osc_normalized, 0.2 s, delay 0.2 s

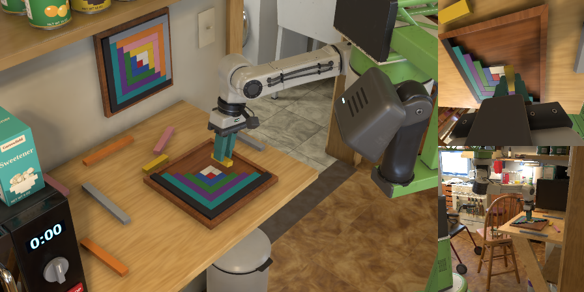R 491 -378 1055, 19 9 -98, -88 -43 -21, 19. Base. Camera 878 679 1921, -27 -75 -60, -94 34 0

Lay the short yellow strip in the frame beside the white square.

[-0.003, 0.016, -0.076, 0.000, 0.000, 0.000, 0.99, 0.000, 0.000, 0.000]
